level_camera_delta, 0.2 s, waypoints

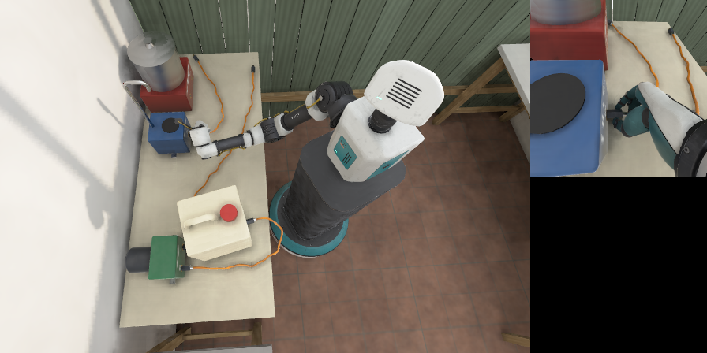R -334 1142 652, -52 85 2, 31 17 94, 6, tips 10 36 123, 16 68 126, 7 45 63, -10 43 56, -22 42 51. Base. Camera 2021, 2 93 36, 100 -2 0

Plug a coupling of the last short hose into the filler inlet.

R500501500500501500510t501489500i499506499m500499503r500499502l500499501 B500500500
